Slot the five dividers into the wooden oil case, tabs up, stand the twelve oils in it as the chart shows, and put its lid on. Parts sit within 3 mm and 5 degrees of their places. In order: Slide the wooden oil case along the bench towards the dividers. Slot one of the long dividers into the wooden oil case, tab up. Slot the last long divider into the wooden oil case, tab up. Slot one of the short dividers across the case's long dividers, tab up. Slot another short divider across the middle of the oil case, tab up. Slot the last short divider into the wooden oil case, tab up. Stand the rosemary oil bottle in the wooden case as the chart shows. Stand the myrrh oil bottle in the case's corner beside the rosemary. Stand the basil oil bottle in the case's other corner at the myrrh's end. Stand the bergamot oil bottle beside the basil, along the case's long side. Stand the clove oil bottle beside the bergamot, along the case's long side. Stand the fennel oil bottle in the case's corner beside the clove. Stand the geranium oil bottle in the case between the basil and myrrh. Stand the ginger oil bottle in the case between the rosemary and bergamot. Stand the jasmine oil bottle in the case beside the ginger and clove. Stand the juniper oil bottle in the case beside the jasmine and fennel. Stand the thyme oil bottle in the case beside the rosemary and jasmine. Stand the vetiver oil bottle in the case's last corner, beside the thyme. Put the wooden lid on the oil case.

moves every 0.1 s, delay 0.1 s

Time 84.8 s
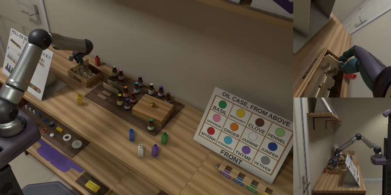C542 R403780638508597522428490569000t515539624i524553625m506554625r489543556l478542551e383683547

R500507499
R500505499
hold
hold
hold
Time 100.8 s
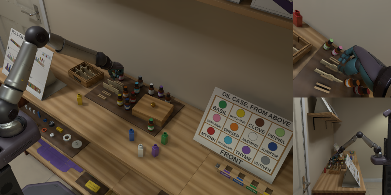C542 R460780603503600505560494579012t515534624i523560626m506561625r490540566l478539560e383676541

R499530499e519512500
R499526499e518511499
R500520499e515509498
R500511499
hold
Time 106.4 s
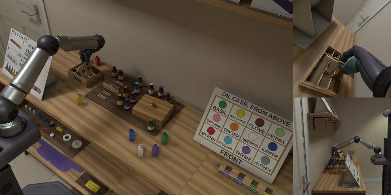C542 R411776633495600505427493568000t515539624i524553625m506554625r490542556l478542551e389691549

R497504492503502501500
R498505495
R499507497
R500505498
R500504499
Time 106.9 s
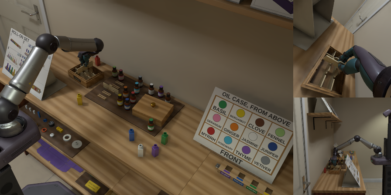C542 R411778632495600508428491569000t515539624i524553625m506554625r490542556l478542551e390689548

hold
hold
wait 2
R500500498500501500500
hold
R499501498
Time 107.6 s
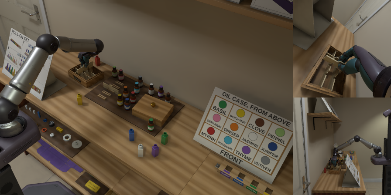C542 R411779632495600508429491570000t515539624i524553625m506554625r490542556l478542551e390689548

R499502499
R499504499
R500505499
R500505499
R501504498
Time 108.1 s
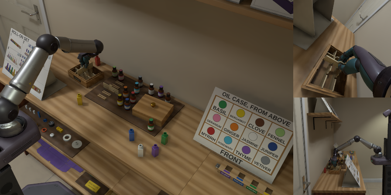C542 R410781632495600508429491570000t515539624i524553625m506554625r490542556l478542551e390690548

R500503498
hold
R500500499
hold
hold
hold
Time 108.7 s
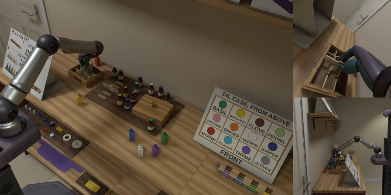C542 R410782632495600508429491570000t515539624i524553625m506554625r490542556l478542551e390691548

hold
R500501498
R500503498
R500505498
R500506499
R500506499
R500506499
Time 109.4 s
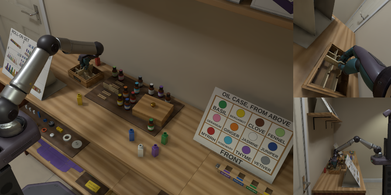C542 R410784632495600508429491570000t515539624i524553625m506554625r490542556l478542551e390692549

R500506499
R500507499
R500507499
R500506498
R500506498
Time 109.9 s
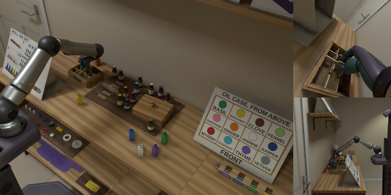C542 R410787632495600508429491570000t515539624i524553625m506554625r490542556l478542551e391693550

R500506498
R500507499
R500507499
R500506499
R500505499
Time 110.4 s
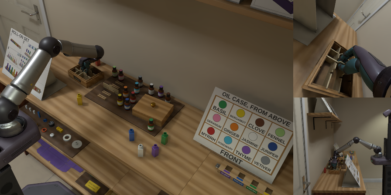C542 R410790632495600508429491570000t515539624i524553625m506554625r490542556l478542551e391695550

R500503499
R500502499
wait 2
Rt501505499i499497499m500497499
R500500498t499500500i500501500m500500501
R500499498t500498500i500502500m500502500
R500497498t500496500i500504500m500504500
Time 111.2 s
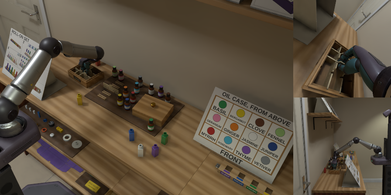C542 R410791632495600508429491570002t514537624i524554625m506555626r490542556l478542551e391696550

R500487499i500504500m500504499
R501476498500501500500i500506500m500505500r500500501l500500501
R507468493500506500500i500504500r500498503l501498503e498479489
R514467487500512500500r500498506l500499503e499472483
R521474481500518500500t501499500r500499505l501498505
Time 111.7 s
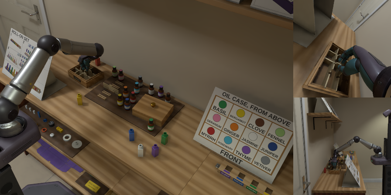C542 R412783630495600508433491574012t514534624i524560625m506561625r490540560l478540554e390689547

R524482478500521501500r500500503l500500503
R525489477499524501500r500500502l500500503
R526492477499524500500r500500502l500500502
R525493477499525500500r500500502
R525493477499524500500r500500502
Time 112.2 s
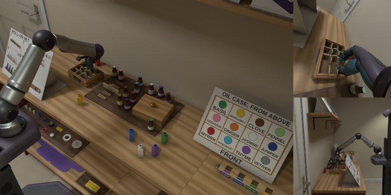C542 R422778622497600509460491591012t515533624i524561625m506561625r490540564l478540558e389679540

R525494477499525500500l500500501
R525494478500524500500
R525494478500525500500
R525493478500525500500l501499501
R524493478499524500500
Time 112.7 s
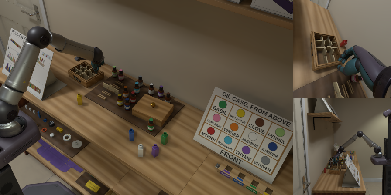C542 R432775613500600509494491599012t515533624i524561625m506561625r490540566l478539559e386672535

R524493479499524500500e493489491
R524494478499524500500e493490492
R525494478499525500500e493491493
R525494477499525500500e491492496
R526493478500525500500
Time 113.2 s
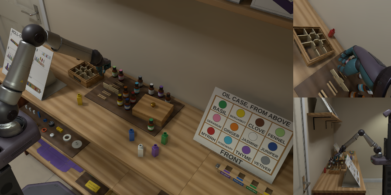C542 R442773604502600507528493596012t515533624i524561625m506561625r490540566l479539560e383668531

R525494478499524500500
R526495478499524500500
R523502480499521500500
R520509482500518500500
R513515488
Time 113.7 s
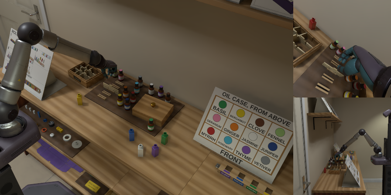C542 R452773596503600505556494582012t515533624i524561625m506561625r490540566l479539560e380667533

R507517493500506500500
R502514497
R500509498
hold
hold
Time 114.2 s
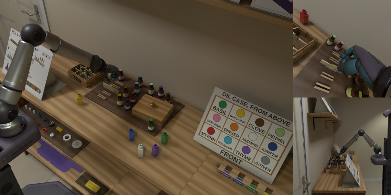C542 R454778595503600505561494579012t515533624i524561625m506561625r490540566l479539560e382669533

hold
R499509499
R498518500
R498527499e521511498
R498530499e526512496
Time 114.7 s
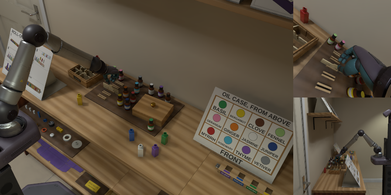C542 R453783595503600505560494579012t515533624i524561625m506561625r490540566l479539560e385671533

R499526498e525511495
R500520499e520509496
R500512499e513507497
Re507504499
hold
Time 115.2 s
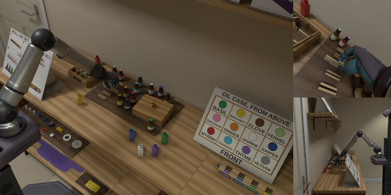C542 R453791595503600505561494579012t515533624i524561625m506561625r490540566l479539560e393674531

hold
R499500499499500500500
hold
hold
hold
